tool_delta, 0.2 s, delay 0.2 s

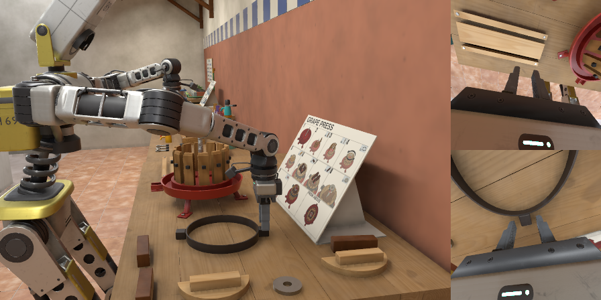R 89 408 944, 0 100 0, -2 0 100, 42. L -206 213 1482, -1 100 0, 15 0 -99, 26. Base. Camera 445, -1 22 98, 100 3 0

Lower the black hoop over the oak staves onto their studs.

R499499521501501500460 B500500500
